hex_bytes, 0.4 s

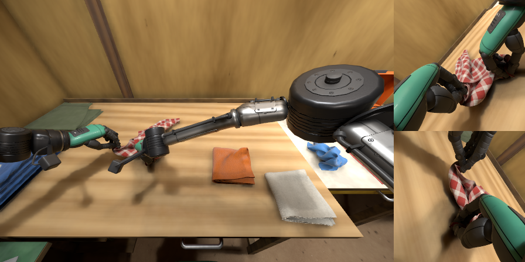R -187 425 301, -4 100 5, -67 -6 74, 0, tips 17 46 120, 19 60 126, 5 57 124, -13 53 122, -27 54 109. L -307 367 327, 19 94 27, -54 33 -77, 0, tips 15 -54 119, 23 -56 126, 4 -54 125, -13 -49 122, -28 -51 110. Base. Head 0 32. Camera 1261, 0 66 75, 100 0 0

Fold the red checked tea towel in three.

7AF7C47637BC7F37FAFFF8008008008008008008008008008008008008008008008027E17A180280981AFFF800800800800800800800800800800800800800800800800800800800800
